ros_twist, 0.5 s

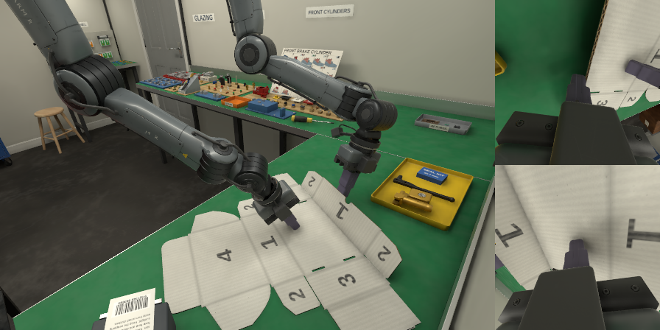R 351 98 15, 22 45 -86, -39 -77 -50, 0. L 410 235 68, -13 -26 -96, -44 -85 29, 0. Base. Camera 651 -334 498, -63 59 -50, 71 70 -6

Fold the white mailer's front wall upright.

right_twist: {linear: {x: 0.000, y: 0.000, z: 0.000}, angular: {x: 0.00, y: 0.00, z: 0.00}}
right_gripper: {position: 0.000}
left_twist: {linear: {x: -0.056, y: -0.107, z: -0.022}, angular: {x: 0.00, y: 0.00, z: 0.00}}
left_gripper: {position: 0.000}
cmd_vel: {linear: {x: 0.000, y: 0.000}, angular: {z: 0.000}}
